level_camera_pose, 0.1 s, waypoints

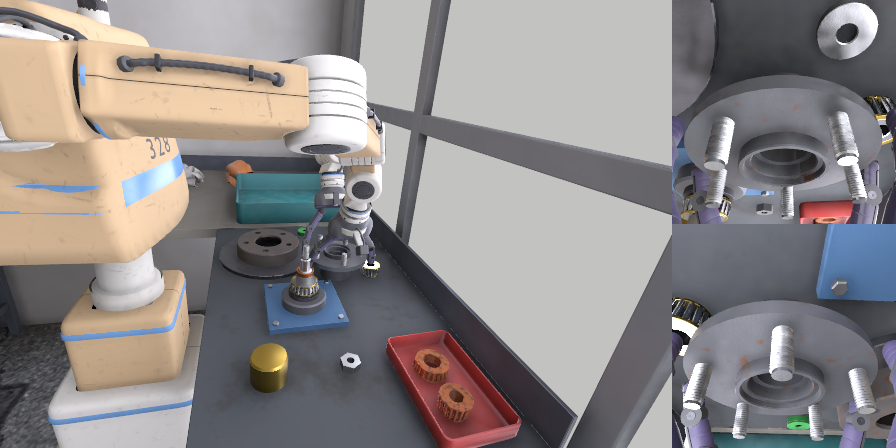R 39 373 689, -10 92 37, -97 0 -25, 126, tips 0 -74 146, 0 74 147. L 24 375 759, 10 92 -38, 97 0 24, 126, tips 0 75 146, 0 -74 147. Base. Camera 427, 3 38 92, 100 -8 0
R510593422490592537403500475126t500500500i500500500 L506594440510592462597500524126t500500500i500500500 B500500500

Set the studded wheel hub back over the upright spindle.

Rt500502500i500497500 L506594440510592462597500525126t500497500i500502500
